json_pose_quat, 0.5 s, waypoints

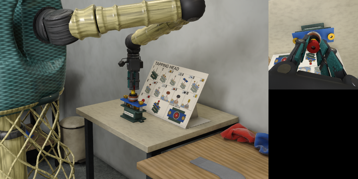R 543 -163 184, 0 0 -100, 54 84 0, 31. Base. Camera -811 -1478 708, 69 67 -28, 70 -72 1
{"arm": {"position": [0.543, -0.163, 0.184], "rotation": [0.001, 0.282, 0.959, -0.001], "gripper": 0.031}, "base": [0.000, 0.000, 0.000]}

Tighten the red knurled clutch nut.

{"arm": {"position": [0.543, -0.162, 0.184], "rotation": [0.000, 0.675, 0.738, -0.002], "gripper": 0.000}}
